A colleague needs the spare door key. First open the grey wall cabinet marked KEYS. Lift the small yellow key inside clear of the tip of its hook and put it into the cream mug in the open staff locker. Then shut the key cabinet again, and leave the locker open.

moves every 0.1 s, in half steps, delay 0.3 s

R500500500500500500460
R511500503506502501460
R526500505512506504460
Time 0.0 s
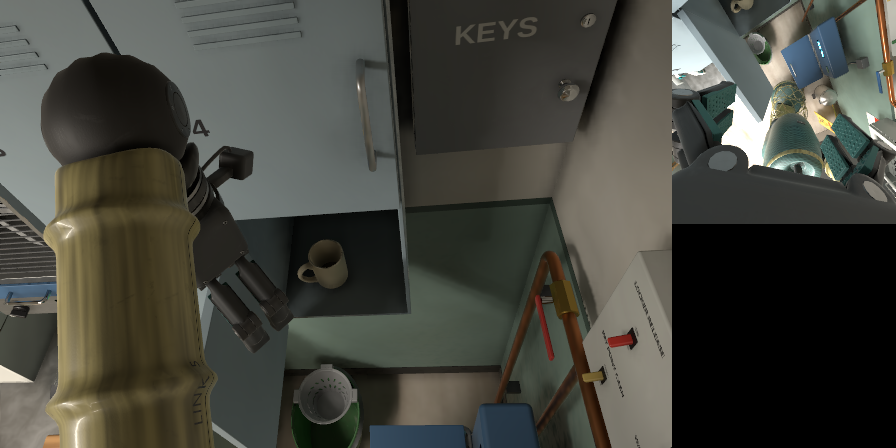C552 R457605309500600500568500427112e471598201

R547502508520510506460
R563504511529512508480
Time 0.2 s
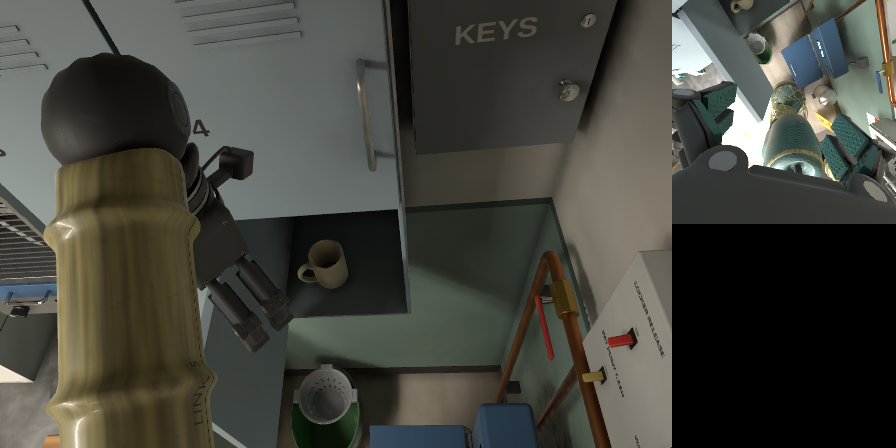C552 R457605309500600501568501427106e471598201

R569506516531514509500e556496442
R568508519531516509500e576504448
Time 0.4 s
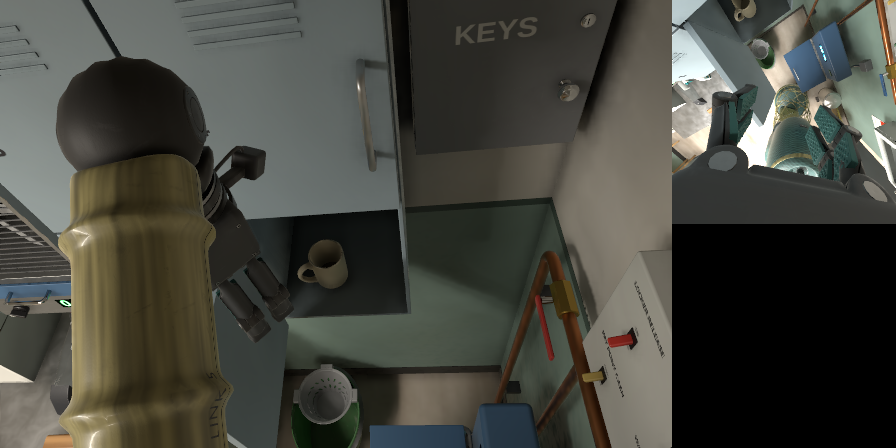C552 R460605310498600506566506425072e473597199

R567510525534516510500e580510451
R570512530534514510500e568510451
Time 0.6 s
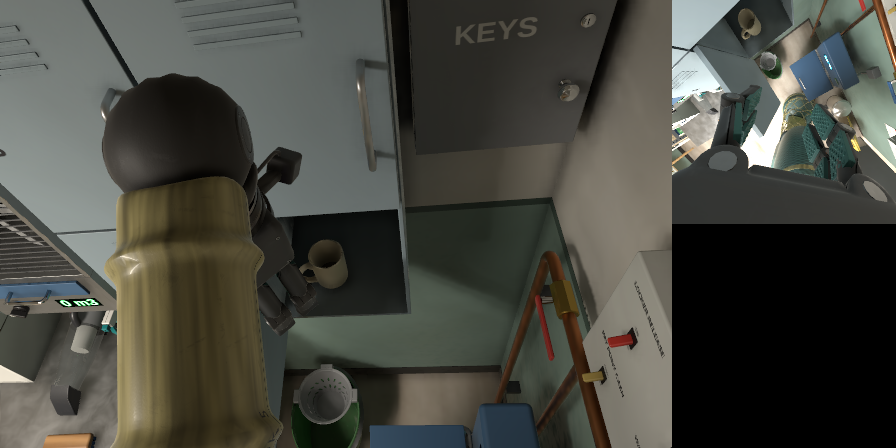C552 R467606311495598517562517423058e478596193

R570514530534514510500e556510454
R568516531534516510500e550508455
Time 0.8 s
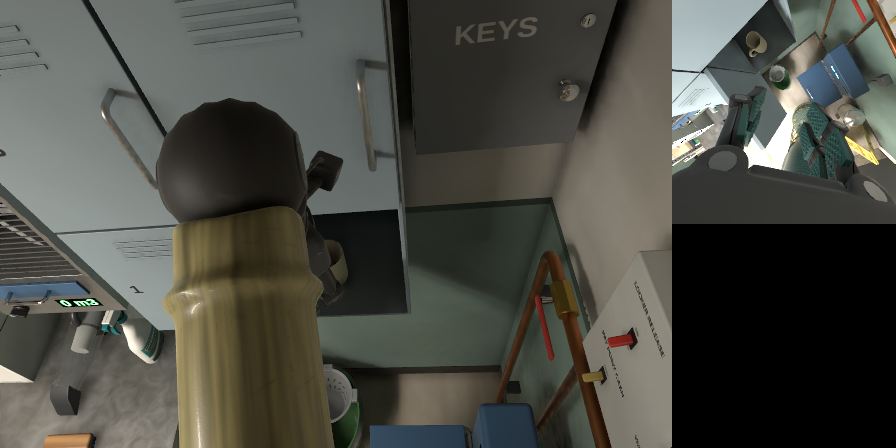C552 R475607314493596529556527422056e485597188

R569520535533516508500e548510459
R569522540533514508500
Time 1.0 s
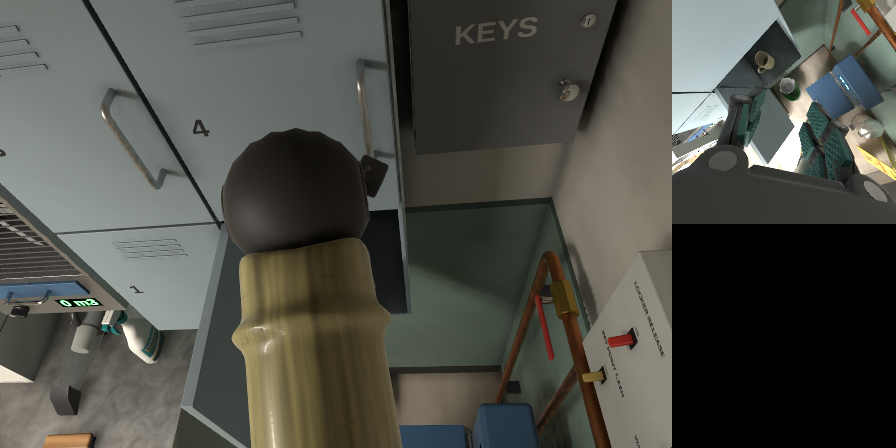C552 R483608317492591541551539423056e493598183

R571528543532514511500
R572528545532516511500
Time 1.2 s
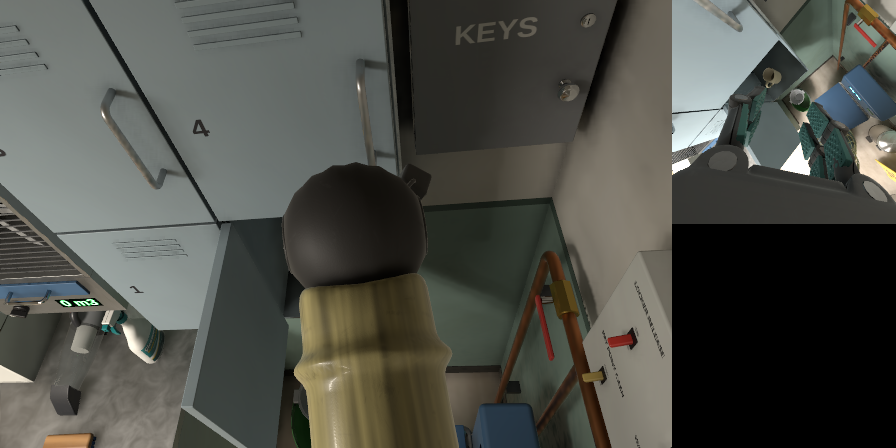C552 R490610320491585552545550426056e498599178

R572530548534516510500
R568532550533514508500
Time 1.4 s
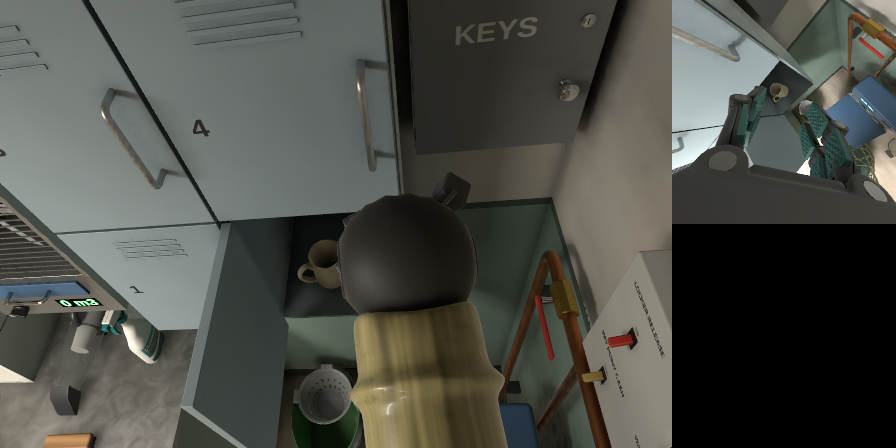C552 R497613325492578562540560430056e503600175

R570534553533516508500e538520497
R570538556534516510500
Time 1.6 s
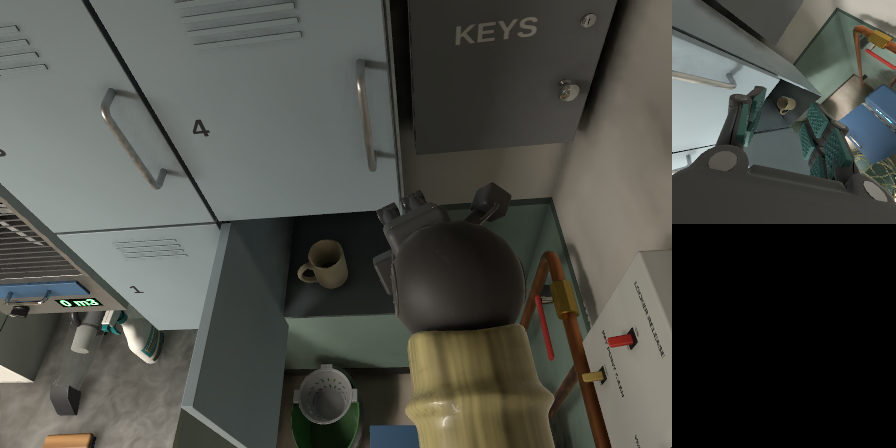C552 R506616330493570571533569436056e507602172

R572540559534516510500
R570540560534514510500
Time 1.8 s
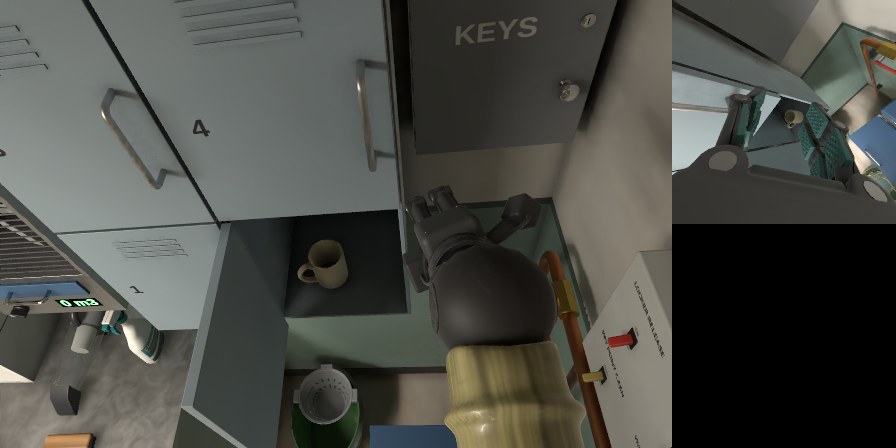C552 R513619335495560579527577443056e511604171

R567540560533514508500
R570544560533516508500
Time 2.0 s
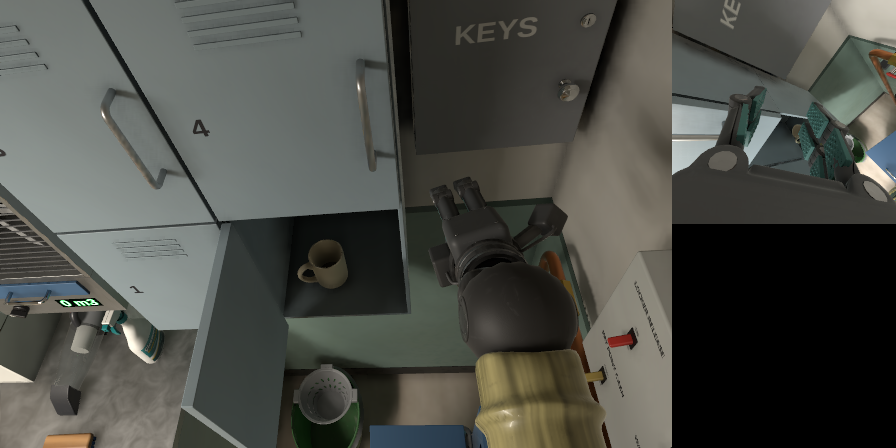C552 R521624341497550587521585451056e515606172

R570542560534516510500
R570540560532516511500
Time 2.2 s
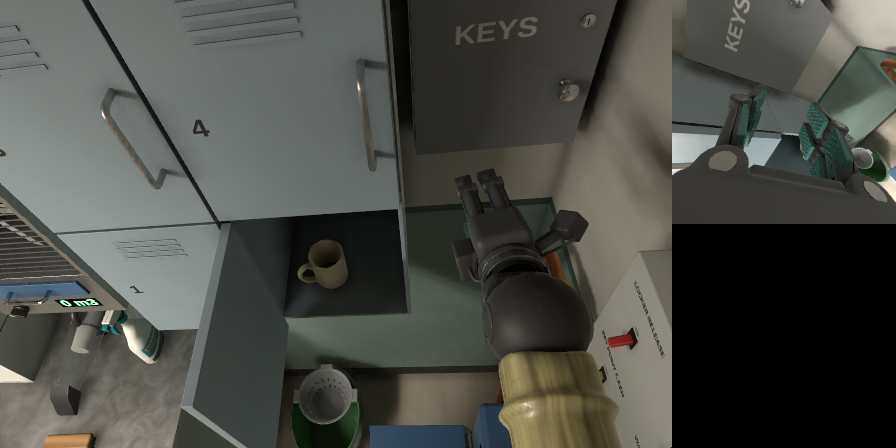C552 R528628348500539592516591461056e518608175

R569540559531516509500
R567538555531514509500
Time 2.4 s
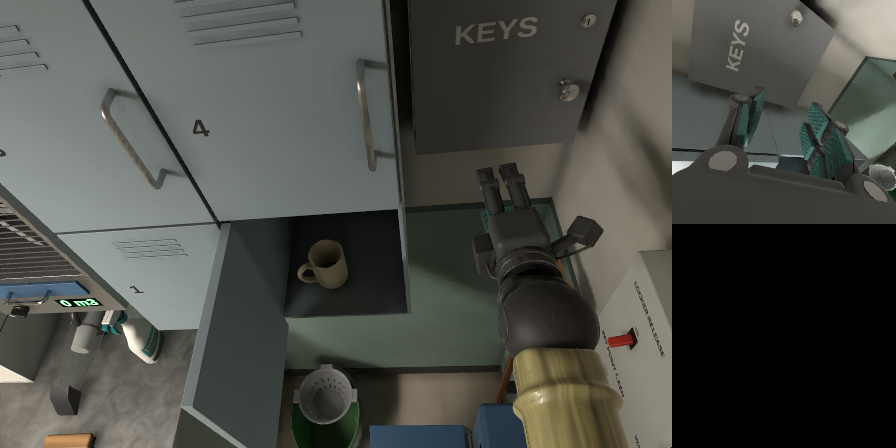C552 R536632354505528596511595472056e520610179

R554532546526512508500
R542524533519510505500
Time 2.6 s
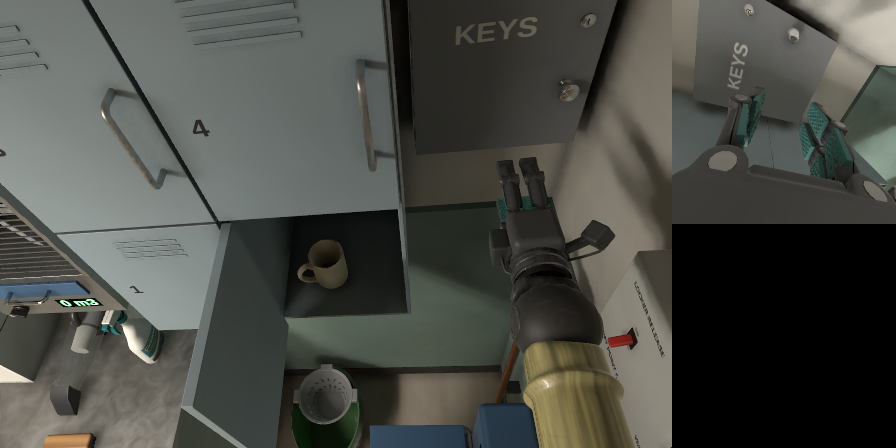C552 R544636360509517598505598482056e522612185

R520512518513506502500
hold
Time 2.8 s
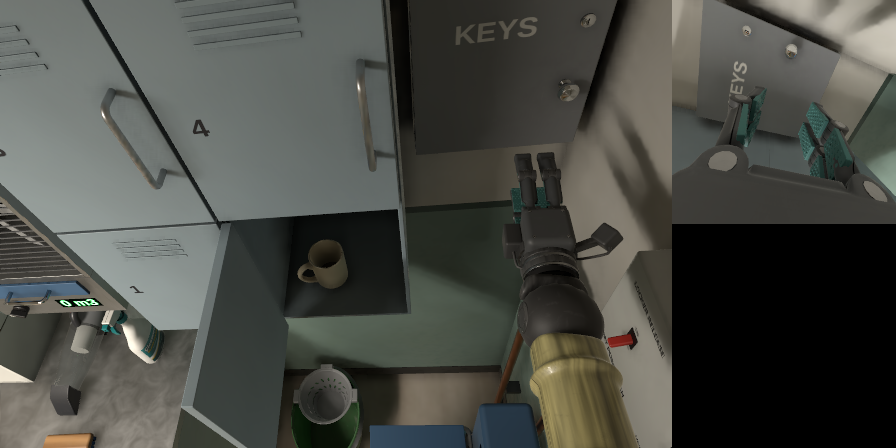C552 R551640366514507599501600493056e525616191

R498500501
hold
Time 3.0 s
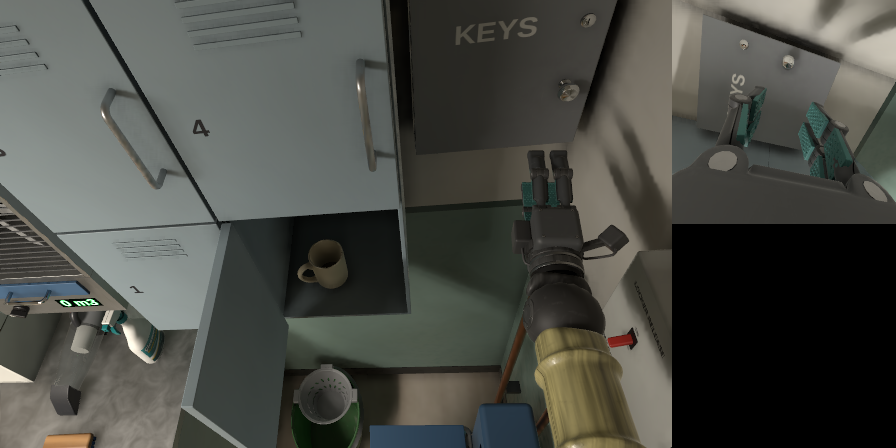C552 R555642369517501599500600499056e526619196

hold
hold
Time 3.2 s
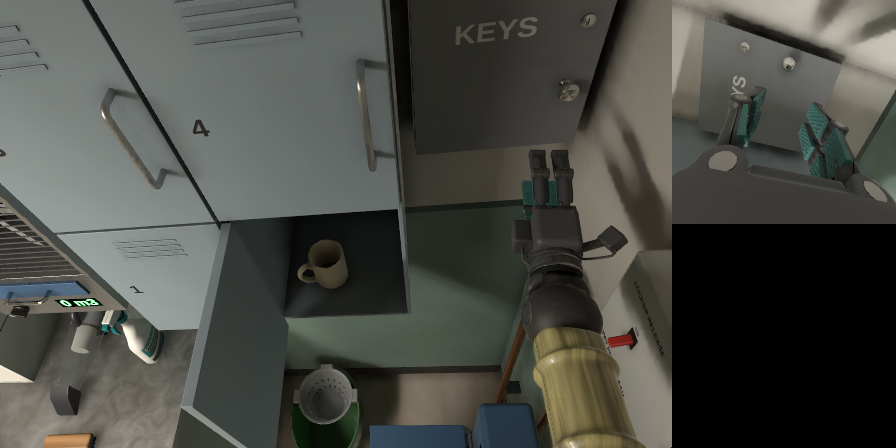C552 R555642369517500599500600500056e527619197

R509498523
R520496548498502501500
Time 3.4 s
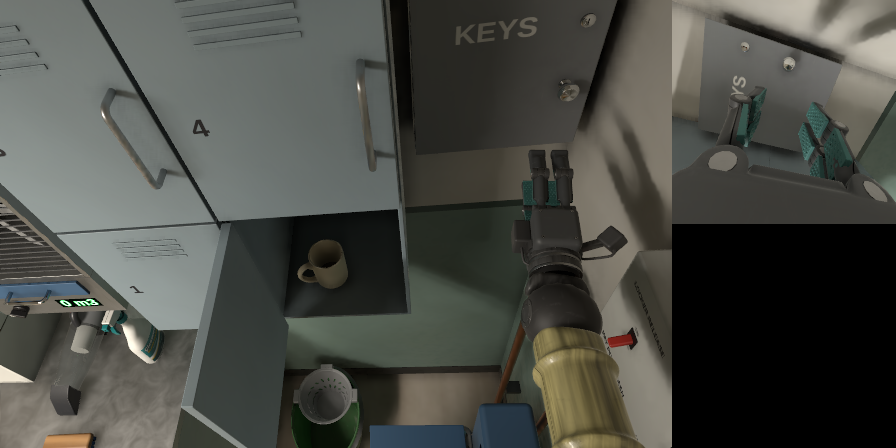C552 R555643370517500599500600500056e527619197

R533500576
R538500592497500499500
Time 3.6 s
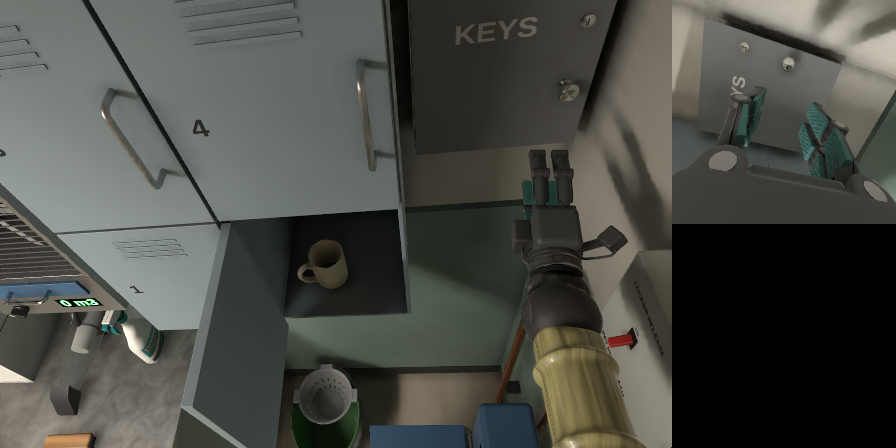C552 R556643370517500599500600500056e527619197

R542498594497500499500
R541496590498502501500
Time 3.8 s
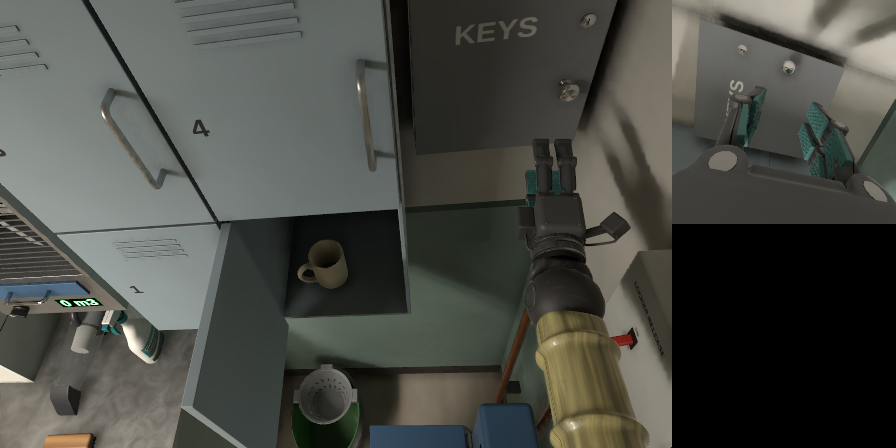C552 R558642376518501598500600499056e527622202

R534496578498502501500
R522498566
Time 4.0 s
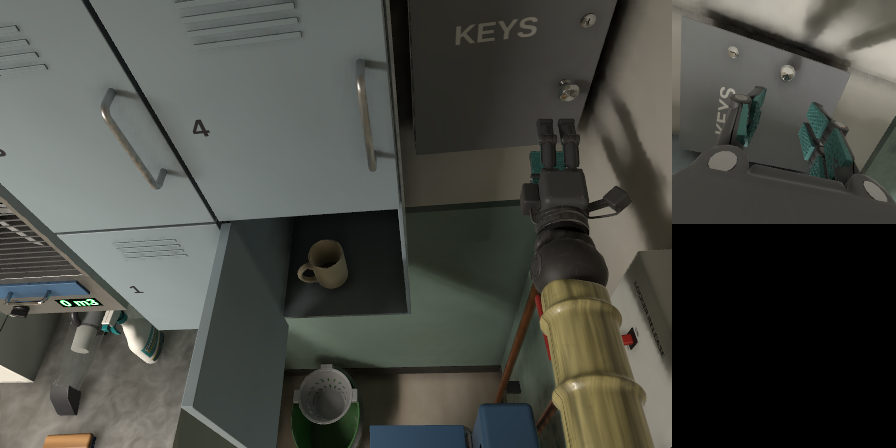C552 R563642387517502598500600498056e529628211

R515498554
R512498547
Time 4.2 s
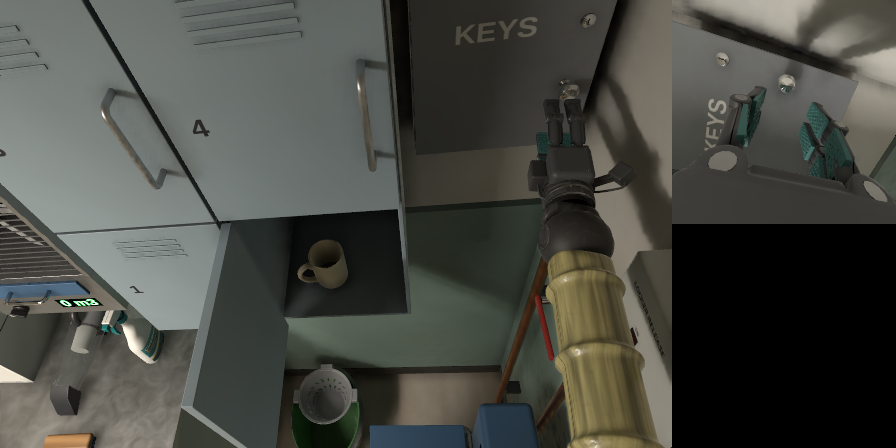C552 R567642396518503598499600497056e531636221

R510500539
R507502534
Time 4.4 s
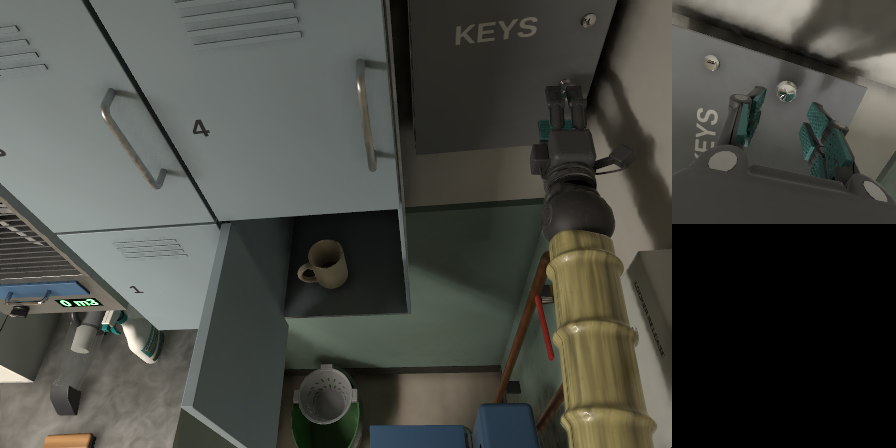C552 R570641403518504598499600496056e531643228

R504500521
hold
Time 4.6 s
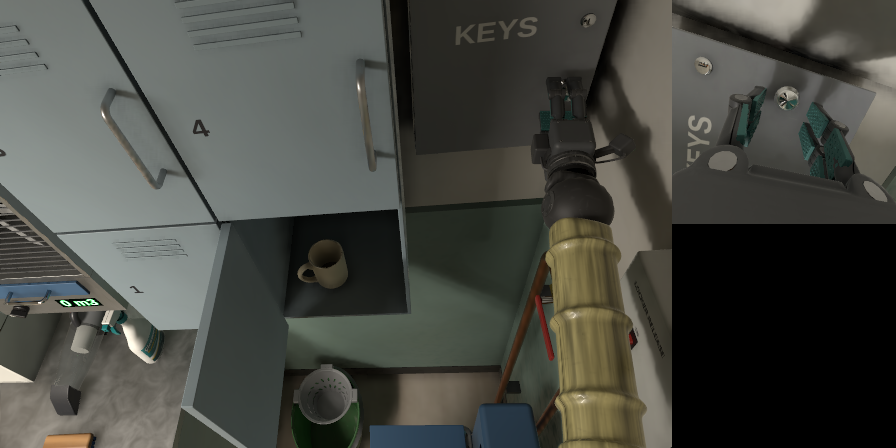C552 R571641408518504598499600496056e531648234

hold
hold
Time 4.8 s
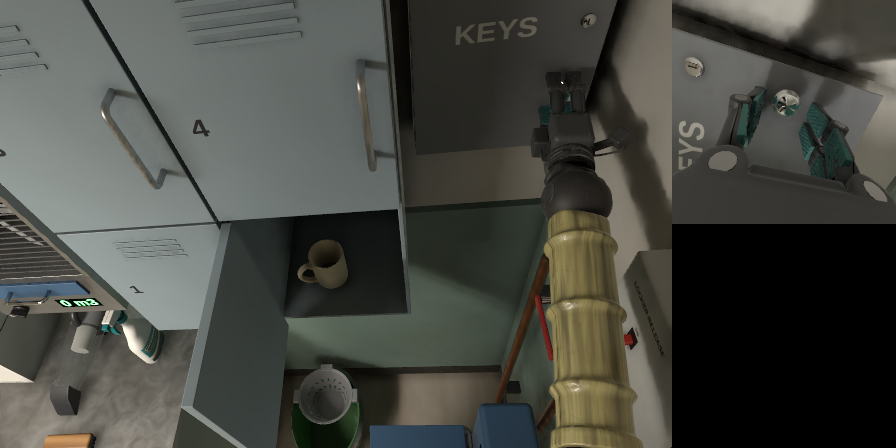C552 R572642411518504598499600496056e530653239

hold
hold
